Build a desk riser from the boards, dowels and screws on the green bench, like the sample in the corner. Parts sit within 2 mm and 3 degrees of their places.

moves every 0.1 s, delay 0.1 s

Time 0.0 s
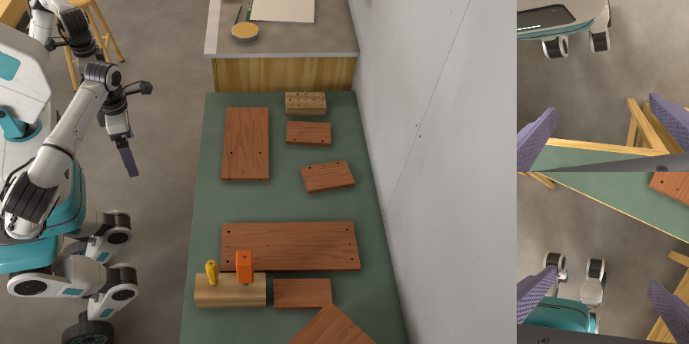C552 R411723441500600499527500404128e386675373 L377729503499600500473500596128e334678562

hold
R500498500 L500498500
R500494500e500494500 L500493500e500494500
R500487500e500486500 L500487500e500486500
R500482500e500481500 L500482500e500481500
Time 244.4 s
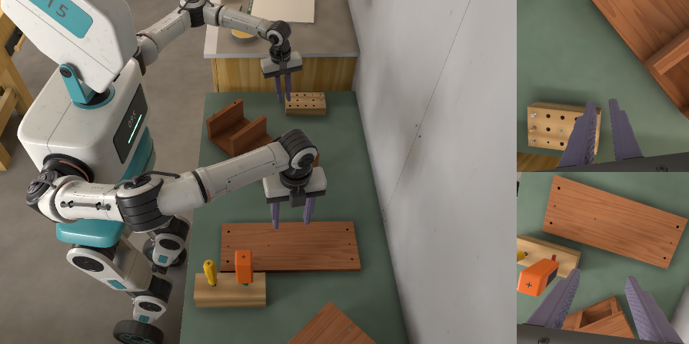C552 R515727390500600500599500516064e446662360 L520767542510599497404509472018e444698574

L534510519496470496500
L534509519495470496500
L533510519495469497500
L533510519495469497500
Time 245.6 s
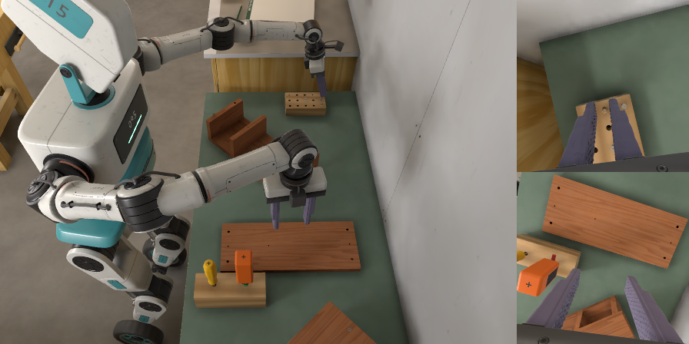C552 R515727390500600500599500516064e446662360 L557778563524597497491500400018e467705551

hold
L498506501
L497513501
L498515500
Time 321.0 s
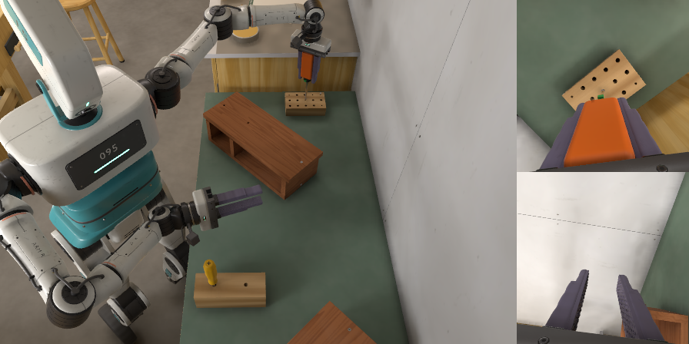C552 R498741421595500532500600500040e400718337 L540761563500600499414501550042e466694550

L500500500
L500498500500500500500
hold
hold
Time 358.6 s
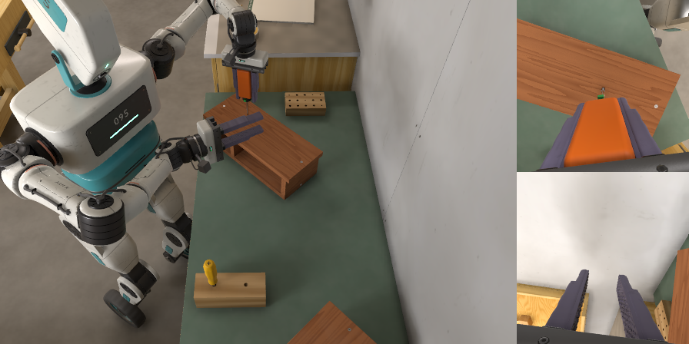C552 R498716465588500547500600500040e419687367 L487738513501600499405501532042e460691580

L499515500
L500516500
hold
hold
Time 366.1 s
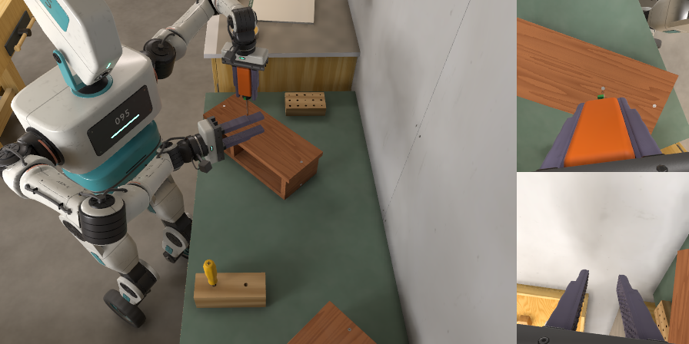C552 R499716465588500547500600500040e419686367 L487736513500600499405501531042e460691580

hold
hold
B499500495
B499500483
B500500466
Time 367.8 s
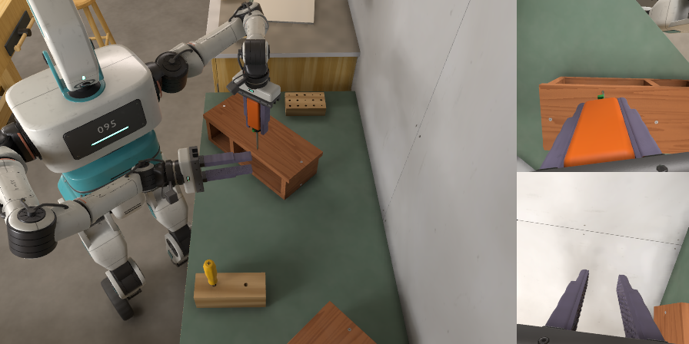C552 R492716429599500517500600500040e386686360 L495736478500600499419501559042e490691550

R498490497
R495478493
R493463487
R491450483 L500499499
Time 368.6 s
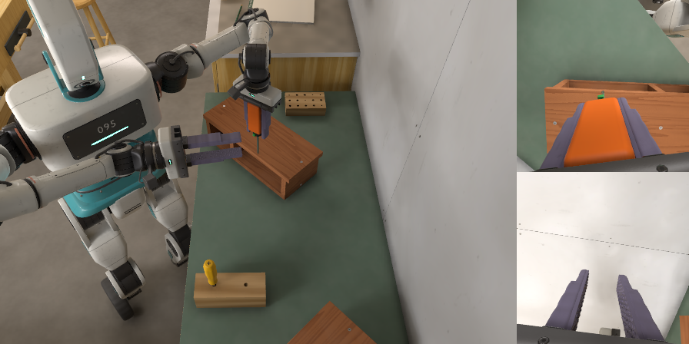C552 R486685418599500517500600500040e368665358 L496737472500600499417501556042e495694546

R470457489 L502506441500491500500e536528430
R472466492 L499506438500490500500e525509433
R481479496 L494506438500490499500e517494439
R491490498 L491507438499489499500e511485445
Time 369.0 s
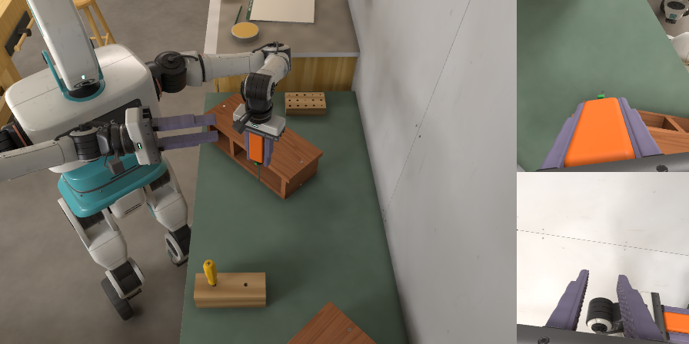C552 R473668413599500517500600500040e348652360 L496740446499600500410499543042e510704517

R497497499e495500503 L491508438499489499500e505481448
Re498502499 L491507438498489500500e501483448
L492506438498489500500e496483449
L495507437499489500500e491488445
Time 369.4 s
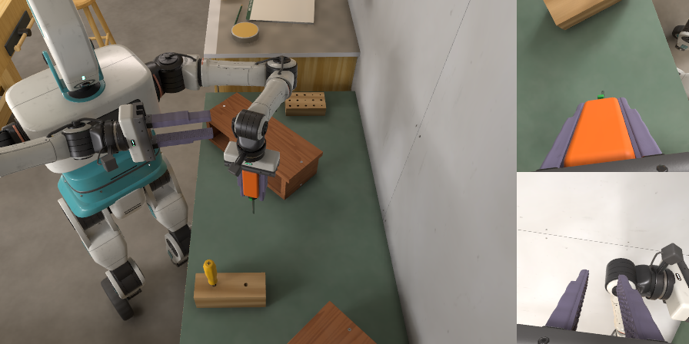C552 R472666413599500517500600500040e344650361 L491744419500600500404500528042e512697491

L497507437499489500500
L497507437498489499500
L497506439498489499500
L498505442499490500500
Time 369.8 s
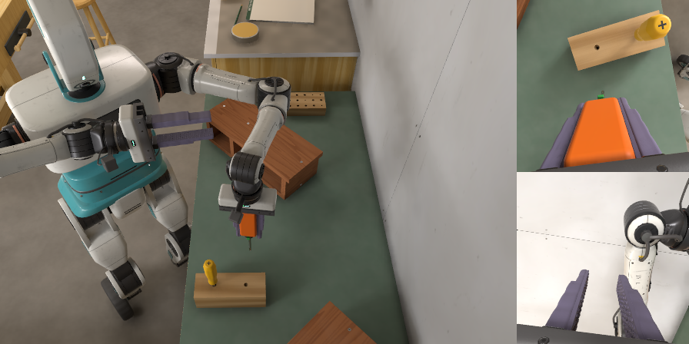C552 R472666413599500517500600500040e344651361 L489748388500600501400500509042e503694460

L499504455499493500500
L500502470498495499500
R500500501 L501500485
hold
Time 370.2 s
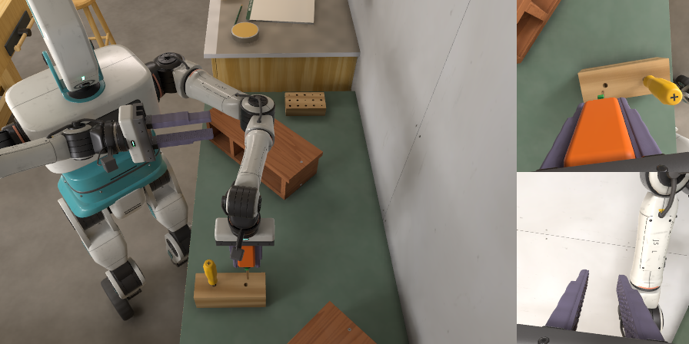C552 R472666413599500517500600500040e344651361 L488750374500600500400500501042e496694448

hold
hold
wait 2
L501498500
hold
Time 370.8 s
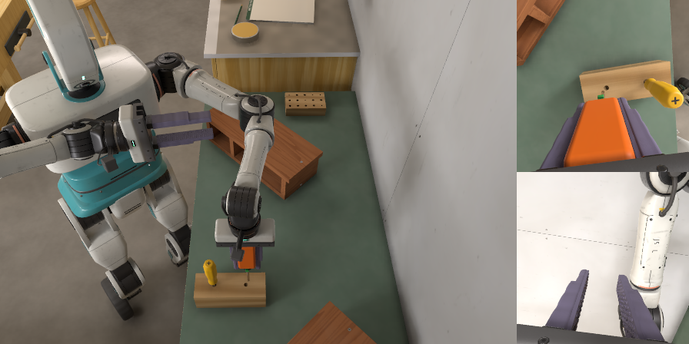C552 R472666413599500517500600500040e344651361 L489750374500600500400500501042e495694448

L500498500
hold
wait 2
L496504500
L492508500500499500500
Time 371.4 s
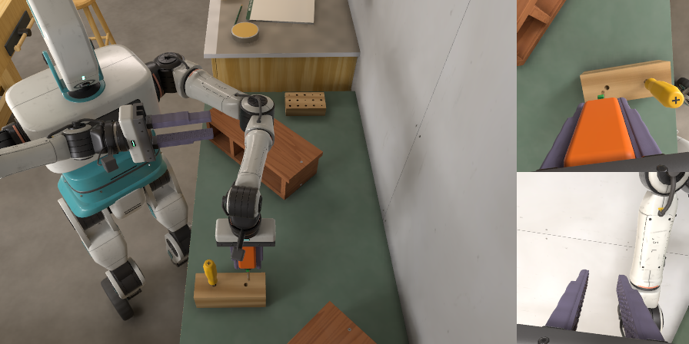C552 R472666413599500517500600500040e344651361 L489750374500600500400500501042e495694448

L494508500
L497507500
L499509500
L500510500
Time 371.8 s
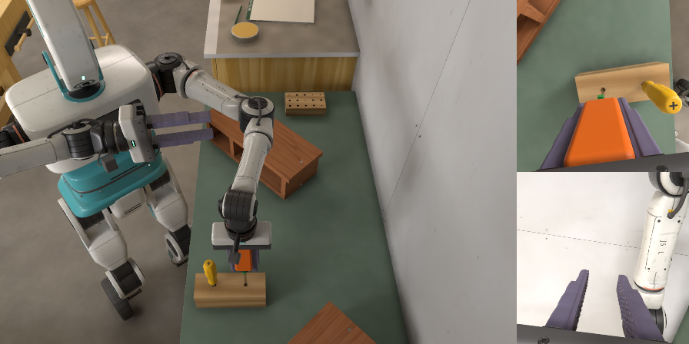C552 R472666413599500517500600500040e344651361 L487753373500600500400500500042e495695448

L501506500
hold
hold
hold
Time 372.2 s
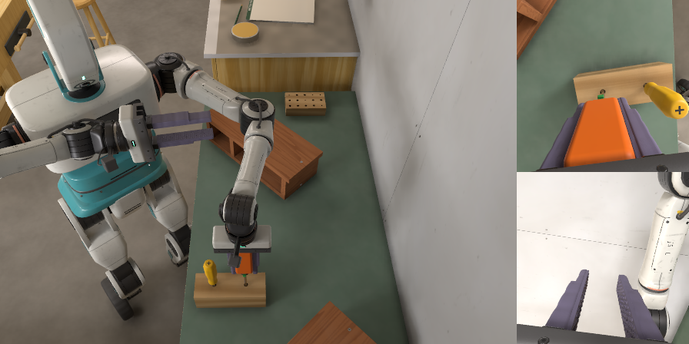C552 R472666413599500517500600500040e344651361 L487756373500600500400500500042e496697448

L500509500
L500520500
L500527500
L500526500
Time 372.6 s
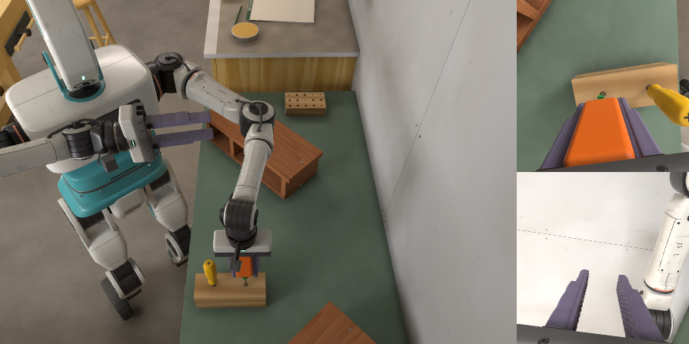C552 R472666413599500517500600500040e344651361 L487763373500600500400500500042e496699448

L500519501
L500510500
hold
hold
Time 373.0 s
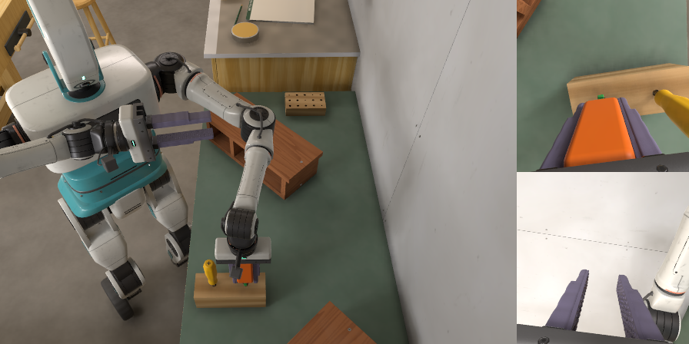C552 R472666413599500517500600500040e344651361 L487770374500600500400500500042e496704448

hold
hold
L499500500500500500522
hold
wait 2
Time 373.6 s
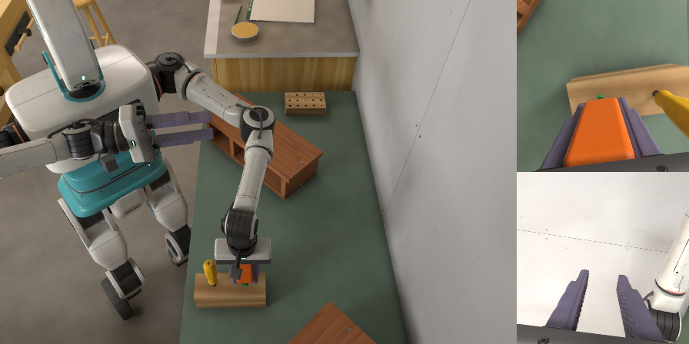C552 R472666413599500517500600500040e344651361 L487770373500600500400500500042e496704448

hold
hold
R500500500 L501498500
L501487500
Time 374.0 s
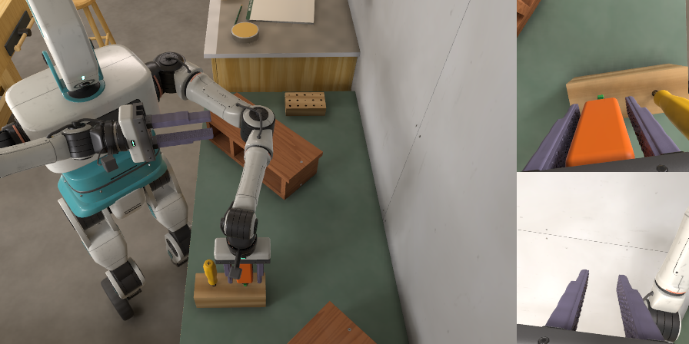C552 R472666413599500517500600500040e344651361 L486770373500600500400500500064e496704448

L500472500
L500458501
L500450501
L499448500
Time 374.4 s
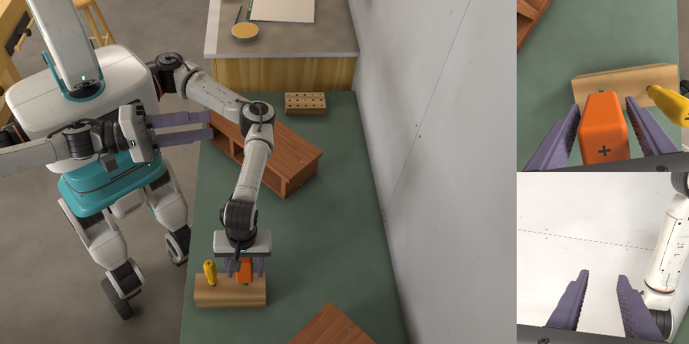C552 R472666413599500517500600500040e344651361 L487759373500600499400500500064e496698448

L499452500
L500463500
L500475500
L500484500
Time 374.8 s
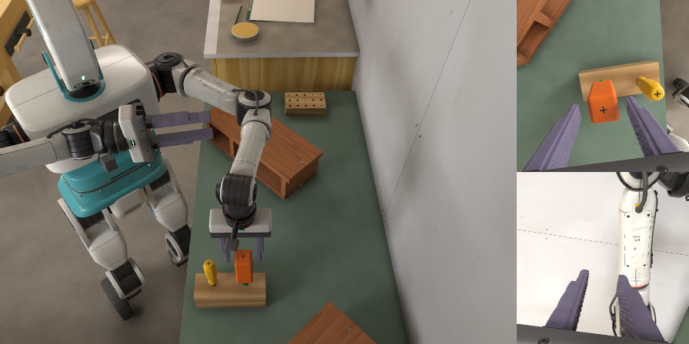C552 R472666413599500517500600500040e344651361 L486738373500600499400500500064e494688447

L500489500
L500494500
hold
hold
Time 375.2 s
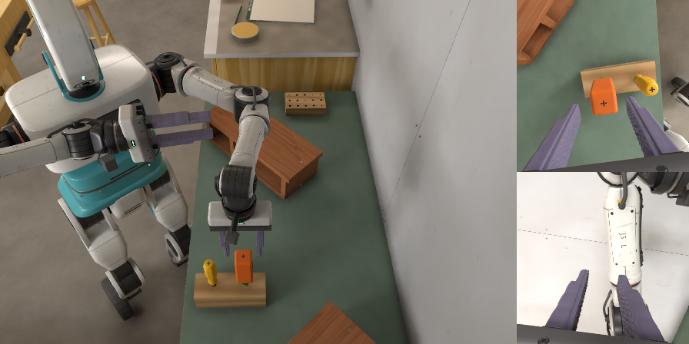C552 R472666413599500517500600500040e344651361 L487733374500600500400500500064e492685446

hold
hold
hold
L500501500
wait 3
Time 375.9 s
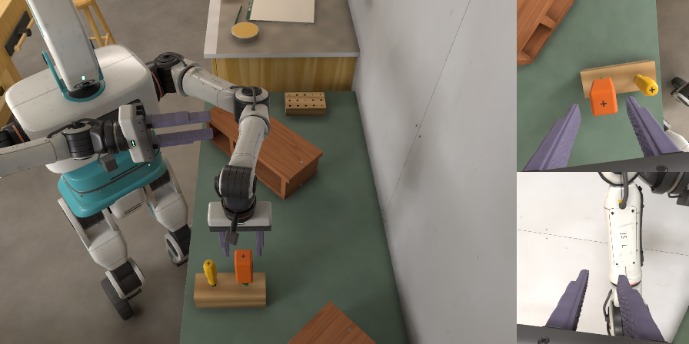C552 R472666413599500517500600500040e344651361 L487733373500600500400500500064e492685446

hold
hold
hold
hold
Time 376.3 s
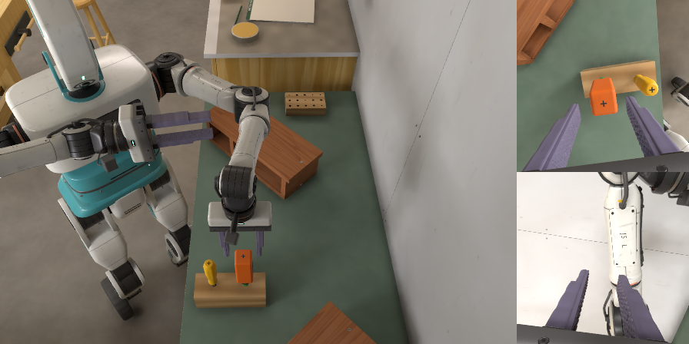C552 R472666413599500517500600500040e344651361 L487733373500600500400500500064e492685446

hold
hold
hold
hold
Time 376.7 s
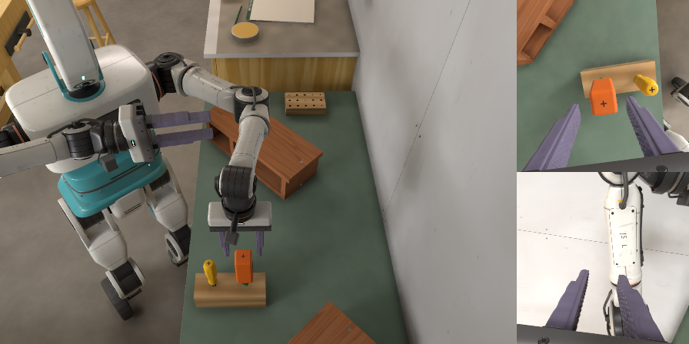C552 R472666413599500517500600500040e344651361 L487733373500600500400500500064e492685446

done
